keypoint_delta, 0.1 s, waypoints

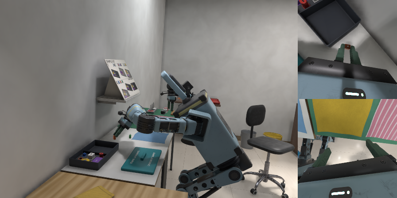R 219 428 2084, 0 100 -1, -15 1 99, 110. L -194 511 1518, -56 79 -27, -44 0 90, 18. Base. Camera 1352, 1 16 99, 100 -6 0

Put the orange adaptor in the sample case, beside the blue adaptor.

R500500500500500499500500499 L486474418504502515480501544 B500500500
